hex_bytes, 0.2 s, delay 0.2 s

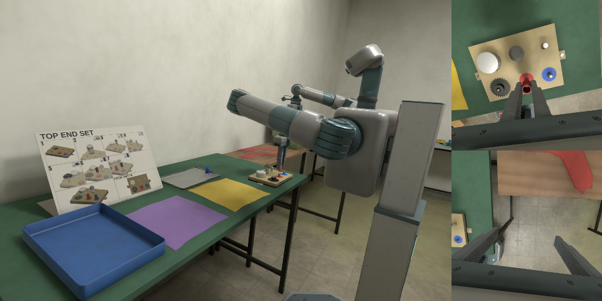R 455 216 1682, 0 100 0, 67 0 75, 128. L 321 369 1312, 0 100 0, 67 0 74, 20. Base. Camera 448, 2 23 97, 100 -8 0

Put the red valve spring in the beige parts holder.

8008008008008008000008047FE836800800800ECE800800800
